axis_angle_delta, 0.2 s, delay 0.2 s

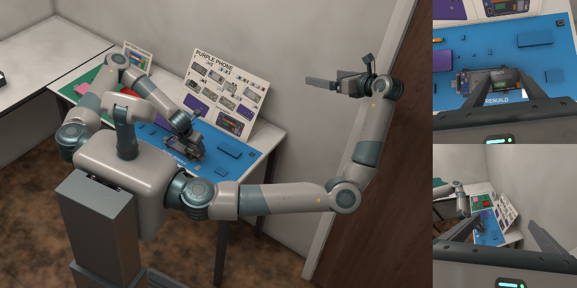R 591 -429 594, 44 78 -44, 83 -54 -13, 128. L 553 34 54, 42 -5 -91, -11 -99 0, 75. Base. Camera -727 -650 1537, 64 29 -71, 46 -89 5

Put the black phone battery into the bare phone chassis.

right position: 0.0 0.0 0.0
left position: 1.4 6.9 -0.9; rotation: 0.18 0.07 -0.98 2.2; gripper: 7.0
base: 0.0 0.0 0.0
